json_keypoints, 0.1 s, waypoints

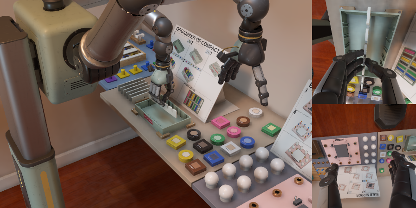R 390 -502 425, 0 0 -100, 0 100 0, 126, tips 0 -75 145, 23 74 147, 0 74 147, -23 74 147. L 445 18 89, -9 -6 -99, 100 0 -10, 0, tips 0 9 144, 23 -7 146, 0 -7 146, -23 -7 146. Base. Camera -323 -1212 1020, 43 72 -55, 85 -53 -3
{"right": {"points": [390.2, -502.4, 544.7, 389.9, -575.2, 424.5, 389.9, -429.1, 424.9], "thumb": [0.0, -75.3, 145.1], "index": [23.0, 73.7, 146.7], "middle": [0.0, 73.7, 146.7], "ring": [-23.0, 73.7, 146.7]}, "left": {"points": [456.5, 25.9, 208.2, 455.0, 18.2, 88.1, 435.1, 18.2, 90.0], "thumb": [0.0, 9.4, 144.1], "index": [23.0, -7.1, 145.9], "middle": [0.0, -7.1, 145.9], "ring": [-23.0, -7.2, 145.9]}, "base": [0.0, 0.0, 0.000]}

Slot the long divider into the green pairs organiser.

{"right": {"points": [390.0, -502.4, 544.6, 389.8, -575.3, 424.5, 389.9, -429.2, 424.7], "index": [23.0, 73.6, 146.8], "middle": [0.0, 73.6, 146.8], "ring": [-23.0, 73.6, 146.8]}, "left": {"points": [454.7, 25.1, 203.5, 453.3, 18.1, 83.3, 432.9, 18.4, 85.3], "thumb": [0.0, -13.7, 131.1], "index": [23.0, 6.7, 139.0], "middle": [0.0, 6.7, 139.0], "ring": [-23.0, 6.7, 139.0]}, "base": [-0.1, 0.3, 0.000]}
